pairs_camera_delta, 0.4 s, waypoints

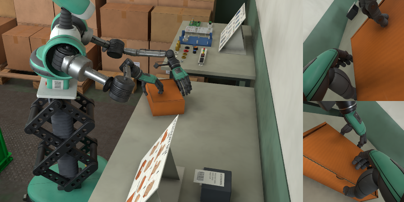R 7 -50 1918, 19 84 51, 97 -23 3, 58, tips 16 10 125, 21 88 125, 4 79 125, -12 89 121, -27 90 109. L 173 -54 1986, 28 91 32, -21 -27 94, 78, tips 16 0 124, 21 -93 126, 4 -94 125, -12 -94 122, -27 -95 107. Base. Camera 993, 2 -87 -49

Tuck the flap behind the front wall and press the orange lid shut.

R: position x=-1 y=+7 z=+4 rotation rx=-0.2 ry=+0.0 rz=+0.0 grip=+8 thumb thumb_x=+0 thumb_y=-4 thumb_z=+0 index index_x=+0 index_y=+0 index_z=+0 middle middle_x=-1 middle_y=+7 middle_z=+0 ring ring_x=+0 ring_y=+1 ring_z=+0 little little_x=+0 little_y=+0 little_z=+0 | L: position x=+0 y=+1 z=+0 rotation rx=-0.1 ry=-0.1 rz=-0.2 thumb thumb_x=+0 thumb_y=+0 thumb_z=+1 index index_x=+0 index_y=+0 index_z=+0 middle middle_x=+0 middle_y=+0 middle_z=+0 ring ring_x=+0 ring_y=+0 ring_z=+0 little little_x=+0 little_y=+1 little_z=+0 | base forward=+0 left=+0 turn_left=+0.0
